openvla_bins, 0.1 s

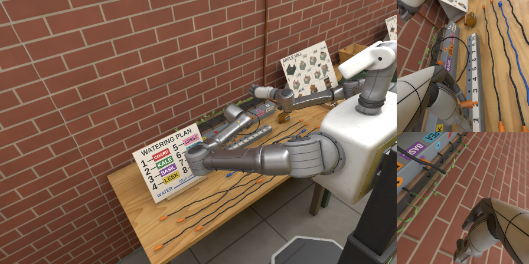R 342 -265 1524, -12 -50 85, -99 10 -8, 11, tips 17 31 122, 18 71 123, 7 47 80, -11 44 71. L 198 38 1398, -13 85 52, -40 43 -81, 5, tips 16 -31 121, 20 -55 123, 7 -48 68, -11 -47 60. Base. Camera 1003, -12 -79 -60

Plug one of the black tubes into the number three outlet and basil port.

128 128 128 128 128 128 29 128 128 128 128 128 128 128 128 128 128 128 128 125 126 130 132 116 134 0 128 128 128 128 128 128 128 128 128 128 128 128 128 128 128
